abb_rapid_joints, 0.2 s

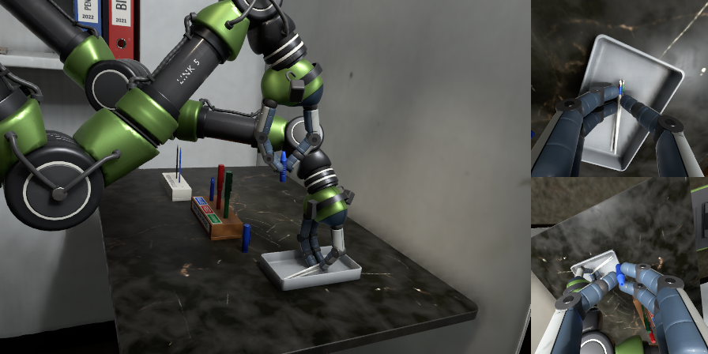R joints -15 26 114 -17 -101 -163, 588 -122 1000, 0 0 -100, -98 21 0, 0, tips 0 -9 145, 12 10 147, -12 6 145. L joints -20 44 42 32 -58 120, 715 -50 782, 7 2 -100, 38 -93 1, 1, tips 0 9 146, 12 -9 147, -12 -9 147. Torso joints 570. Base. Camera 347 -709 1161, 33 90 -29, 94 -31 9
T_ROB_R: MoveAbsJ [-14.7,25.6,113.5,-17.2,-101.4,-162.5], vmax, fine, tool0;
T_ROB_R: g_MoveTo 0.0;
T_ROB_R: Set_thumb [0.0,-8.8,145.4];
T_ROB_R: Set_index [11.5,10.1,147.0];
T_ROB_R: Set_middle [-11.5,5.8,145.2];
T_ROB_L: MoveAbsJ [-19.6,44.0,41.7,31.7,-58.1,119.7], vmax, fine, tool0;
T_ROB_L: g_MoveTo 1.1;
T_ROB_L: Set_thumb [0.0,9.3,145.8];
T_ROB_L: Set_index [11.5,-9.2,146.8];
T_ROB_L: Set_middle [-11.5,-8.7,146.5];
Set_torso [570.3];
Set_base [0.0,0.0,0.0];

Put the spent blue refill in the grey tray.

T_ROB_R: Set_thumb [0.0,-5.9,144.7];
T_ROB_R: Set_index [11.5,3.8,144.4];
T_ROB_R: Set_middle [-11.5,5.3,145.4];
T_ROB_L: MoveAbsJ [-19.6,44.0,41.5,31.7,-57.9,119.6], vmax, fine, tool0;
T_ROB_L: g_MoveTo 3.8;
T_ROB_L: Set_thumb [0.0,11.3,145.8];
T_ROB_L: Set_index [11.5,-11.2,146.8];
T_ROB_L: Set_middle [-11.5,-10.7,146.5];
Set_base [0.0,-0.2,0.0];
